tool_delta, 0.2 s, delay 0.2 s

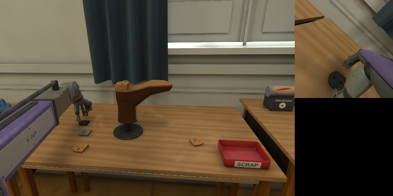R -364 474 961, 0 100 0, 9 0 100, 64, tips 15 8 122, 23 87 123, 6 88 123, -8 32 78, -18 32 71. Camera 513, -1 36 93, 100 2 0

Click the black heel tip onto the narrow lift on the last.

R496498523501499503490t500504500i500493500m500493500r500500500l500500501
